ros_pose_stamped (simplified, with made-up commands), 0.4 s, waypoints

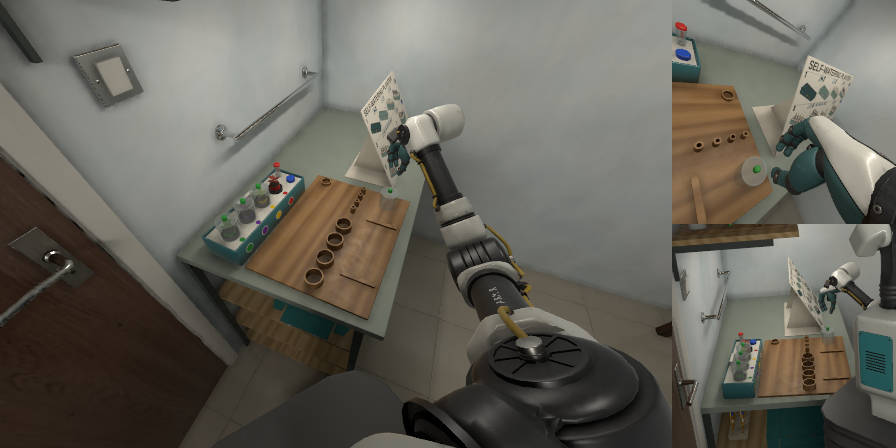R 568 -516 168, 5 -1 -100, 98 -21 6, 24, tips 15 27 124, 24 66 126, 6 66 125, -10 40 66, -21 39 59. Base. Head -28 45. Camera 88 -44 623, 59 -33 -74, -47 -88 2
pose: {position: {x: 0.5685, y: -0.5156, z: 0.1683}, orientation: {x: 0.778, y: 0.627, z: 0.016, w: 0.022}}
gripper: {position: 0.0236}
thumb: {thumb_x: 0.0149, thumb_y: 0.0272, thumb_z: 0.1242}
index: {index_x: 0.0237, index_y: 0.0657, index_z: 0.1255}
middle: {middle_x: 0.0062, middle_y: 0.0659, middle_z: 0.1253}
ring: {ring_x: -0.0098, ring_y: 0.0403, ring_z: 0.0657}
little: {little_x: -0.0212, little_y: 0.0389, little_z: 0.0593}
base: {forward: 0.0000, left: 0.0000, turn_left: 0.000}
head: {pan: -0.489, tilt: 0.786}

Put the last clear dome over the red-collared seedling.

pose: {position: {x: 0.5695, y: -0.5138, z: 0.0861}, orientation: {x: 0.778, y: 0.627, z: 0.016, w: 0.022}}
gripper: {position: 0.0235}
thumb: {thumb_x: 0.0149, thumb_y: 0.0269, thumb_z: 0.1241}
index: {index_x: 0.0237, index_y: 0.0662, index_z: 0.1255}
middle: {middle_x: 0.0063, middle_y: 0.0658, middle_z: 0.1253}
ring: {ring_x: -0.0098, ring_y: 0.0406, ring_z: 0.0657}
little: {little_x: -0.0209, little_y: 0.0389, little_z: 0.0593}
